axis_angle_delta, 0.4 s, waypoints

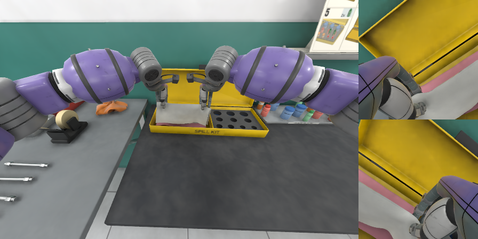R 644 -104 139, 1 0 -100, 100 -6 1, 4, tips 16 39 123, 21 57 125, 4 60 125, -13 54 122. L 655 69 136, 2 0 -100, -100 6 -2, 2, tips 16 -43 122, 21 -60 125, 4 -58 125, -13 -55 121. Base. Head 0 38. Camera 196 0 415, 79 0 -62, 0 -100 0

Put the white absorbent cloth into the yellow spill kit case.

right position: 0.0 0.0 -0.9; rotation: 0.21 -0.97 -0.08 0.1; gripper: 0.0; thumb: 0.1 1.5 -0.6; index: -0.1 -0.9 -0.3; middle: 0.0 -0.5 -0.2; ring: 0.0 0.0 0.0
left position: 0.0 0.0 -0.9; rotation: -0.21 -0.21 0.95 0.1; gripper: 0.0; thumb: 0.1 -1.2 -0.5; index: 0.0 1.0 -0.4; middle: 0.0 0.4 -0.2; ring: 0.0 0.0 0.0
base: 0.0 0.0 0.0
